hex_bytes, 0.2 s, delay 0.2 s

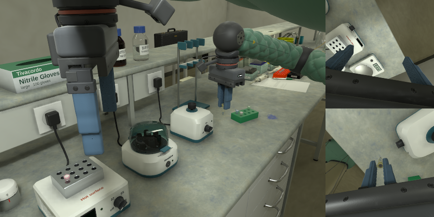R 189 298 733, 1 100 0, -50 0 87, 15. L -83 138 293, 0 100 0, 6 0 -100, 110. Camera 465, -1 39 92, 100 3 0

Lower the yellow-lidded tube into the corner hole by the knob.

A5F7727CF800800800E638008077FF800800800000
